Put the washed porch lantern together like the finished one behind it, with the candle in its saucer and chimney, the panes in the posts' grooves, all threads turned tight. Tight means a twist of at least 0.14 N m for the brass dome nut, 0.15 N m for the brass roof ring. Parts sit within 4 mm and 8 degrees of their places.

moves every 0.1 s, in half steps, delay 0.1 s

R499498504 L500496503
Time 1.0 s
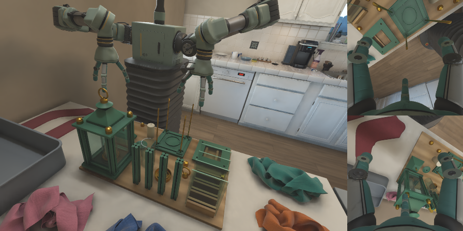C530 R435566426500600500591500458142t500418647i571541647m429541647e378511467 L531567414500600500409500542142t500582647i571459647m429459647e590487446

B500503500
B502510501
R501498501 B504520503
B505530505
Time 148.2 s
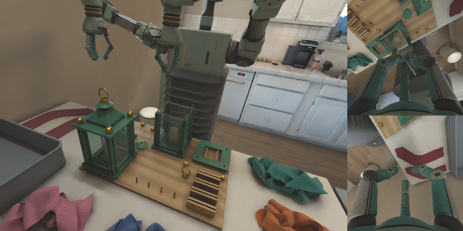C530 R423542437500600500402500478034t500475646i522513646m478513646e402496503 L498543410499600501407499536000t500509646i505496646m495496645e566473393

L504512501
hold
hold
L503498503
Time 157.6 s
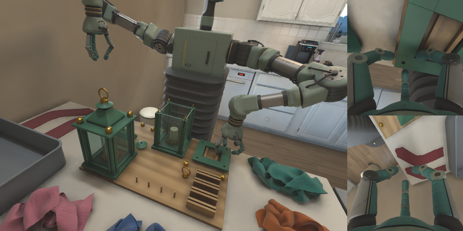C530 R423542437500600500402500478034t500475646i522513646m478513646e402496503 L572626397500600501409500458050t500533634i528484634m472484634e632534381

Lt500496499i497502499m503502499
Lt500495499i496502499m504502499
hold
Lt500502500i495503499m505503499
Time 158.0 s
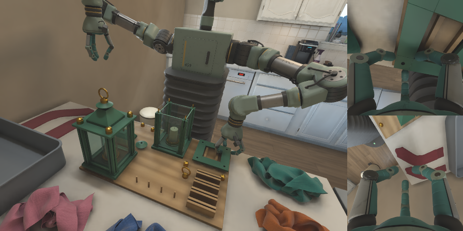C530 R423542437500600500402500478034t500475646i522513646m478513646e402496503 L572627397500600501409500458044t500530634i526485633m474485633e632534381

Lt500500499i495503497m505503497
Lt500493496i487507492m513508492
Lt500485492i481511487m519511487
Lt500482491i480512486m520512486
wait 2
L503488503493500513500
L503478503488500525500e570512542
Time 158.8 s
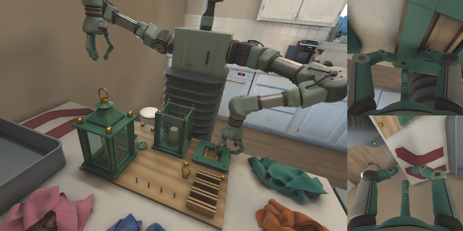C530 R423542437500600500402500478034t500475646i522513646m478513646e402496503 L572627397500600500409500458041t500531633i524486632m477486632e632534381

L504464498487502526500
L504448493490502520500t500482489i481512488m519512488
L499420477
L494394465497500506500t500480486i484511491m515511491
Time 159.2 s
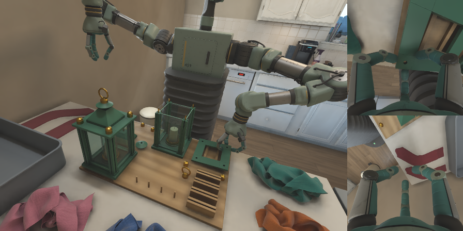C530 R423542437500600500402500478034t500475646i522513646m478513646e402497503 L572622397487599494410486459039t500533637i521487630m479487630e643535388

L493374461
L496366466t500479485i485512491m515512491e515426519
L498366479e512428519
L498366490e509434519
